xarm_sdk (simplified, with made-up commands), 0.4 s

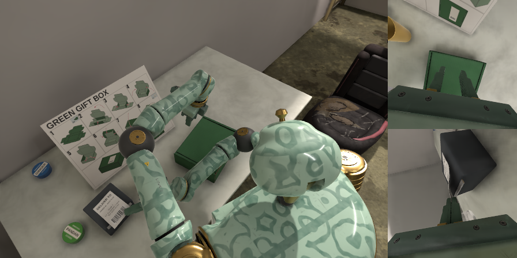R 337 341 1014, 22 91 -34, -9 -33 -94, 0. L 518 -8 1129, 18 9 -98, 50 -87 1, 34. Base. Camera -20 263 1835, 55 -29 -79, -48 -88 -1
right.set_servo_cartesian([337.3, 341.2, 1014.3, -109.8, 0.3, -13.9])
right.set_gripper_position(0)
left.set_servo_cartesian([518.0, -7.9, 1129.3, 179.4, -12.0, 30.1])
left.set_gripper_position(265)
base.move(0.0, 0.0, 0.0)

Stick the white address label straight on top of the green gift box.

right.set_servo_cartesian([336.7, 337.3, 1072.0, -109.9, 0.2, -14.1])
left.set_servo_cartesian([517.5, -8.8, 1129.6, 179.4, -12.0, 30.1])
base.move(0.0, -0.1, 0.0)
